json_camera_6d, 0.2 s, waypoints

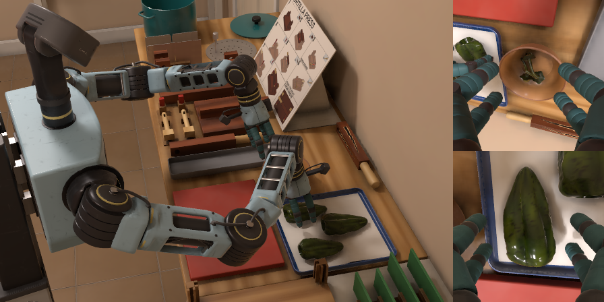R 190 140 1694, 23 65 72, 21 69 -69, 85, tips 19 -50 131, 19 50 131, -19 51 131, -19 -50 131. L 100 -14 1751, 29 85 45, -23 -39 89, 60, tips 19 38 131, 19 -38 131, -19 -38 131, -19 37 131. Base. Camera 1201, -3 -79 -61
{"right": {"position": [0.190, 0.140, 1.694], "rotation": [0.952, -0.305, -0.020, 0.207, 0.692, -0.692], "gripper": 0.085, "thumb": [0.019, -0.050, 0.131], "index": [0.019, 0.050, 0.131], "middle": [-0.019, 0.051, 0.131], "ring": [-0.019, -0.050, 0.131]}, "left": {"position": [0.100, -0.014, 1.751], "rotation": [-0.930, 0.359, -0.081, -0.228, -0.391, 0.892], "gripper": 0.060, "thumb": [0.019, 0.038, 0.131], "index": [0.019, -0.038, 0.131], "middle": [-0.019, -0.038, 0.131], "ring": [-0.019, 0.037, 0.131]}, "base": [0.000, 0.000, 0.000]}

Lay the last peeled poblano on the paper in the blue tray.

{"right": {"position": [0.182, 0.115, 1.663], "rotation": [0.949, -0.313, -0.037, 0.205, 0.701, -0.683], "gripper": 0.085, "thumb": [0.019, -0.050, 0.131], "index": [0.019, 0.051, 0.131], "middle": [-0.019, 0.052, 0.131], "ring": [-0.019, -0.051, 0.131]}, "left": {"position": [0.049, -0.037, 1.738], "rotation": [-0.939, 0.339, -0.061, -0.194, -0.375, 0.907], "gripper": 0.060, "thumb": [0.019, 0.037, 0.131], "index": [0.019, -0.038, 0.131], "middle": [-0.019, -0.038, 0.131], "ring": [-0.019, 0.037, 0.131]}, "base": [0.000, 0.000, 0.000]}
